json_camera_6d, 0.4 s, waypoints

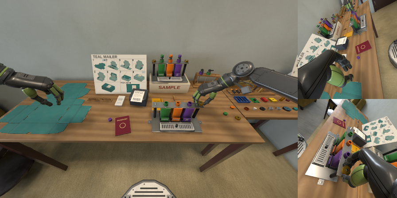R 289 22 550, 0 73 68, -97 -15 17, 20, tips 14 29 124, 24 64 125, 6 65 125, -10 40 61, -21 39 55. L -398 14 415, 0 73 68, -88 32 -34, 14, tips 15 -32 124, 23 -61 126, 7 -61 125, -10 -40 66, -21 -39 59. Base. Head 0 43. Camera 531, 0 -73 -68
{"right": {"position": [0.289, 0.022, 0.550], "rotation": [-0.226, 0.664, -0.712, -0.974, -0.152, 0.166], "gripper": 0.020, "thumb": [0.014, 0.029, 0.124], "index": [0.024, 0.064, 0.125], "middle": [0.006, 0.065, 0.125], "ring": [-0.010, 0.040, 0.061], "little": [-0.021, 0.039, 0.055]}, "left": {"position": [-0.398, 0.014, 0.415], "rotation": [0.470, 0.602, -0.645, -0.883, 0.324, -0.341], "gripper": 0.014, "thumb": [0.015, -0.032, 0.124], "index": [0.023, -0.061, 0.126], "middle": [0.007, -0.061, 0.125], "ring": [-0.010, -0.040, 0.066], "little": [-0.021, -0.039, 0.059]}, "base": [0.000, 0.000, 0.000], "head": [0.000, 0.749]}

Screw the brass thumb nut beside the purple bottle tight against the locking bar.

{"right": {"position": [0.289, 0.020, 0.549], "rotation": [-0.794, 0.417, -0.443, -0.608, -0.538, 0.583], "gripper": 0.005, "thumb": [0.018, 0.056, 0.114], "index": [0.022, 0.048, 0.120], "middle": [0.005, 0.051, 0.119], "ring": [-0.010, 0.041, 0.057], "little": [-0.021, 0.040, 0.053]}, "left": {"position": [-0.398, 0.014, 0.415], "rotation": [0.470, 0.602, -0.646, -0.882, 0.323, -0.342], "gripper": 0.014, "thumb": [0.015, -0.032, 0.124], "index": [0.023, -0.062, 0.125], "middle": [0.006, -0.061, 0.124], "ring": [-0.010, -0.040, 0.066], "little": [-0.021, -0.039, 0.059]}, "base": [0.000, 0.000, 0.000], "head": [0.002, 0.749]}
